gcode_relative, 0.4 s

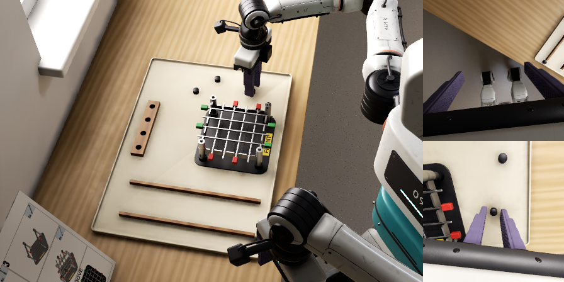R 167 -591 28, 0 0 -100, -79 -61 0, 29. L 441 24 263, 0 0 -100, 0 -100 0, 128. Camera 704 362 1260, -24 -55 -80, -90 44 -4

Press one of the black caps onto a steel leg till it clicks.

T1 G91 G1 X0.3 Y0.4 Z-9.1
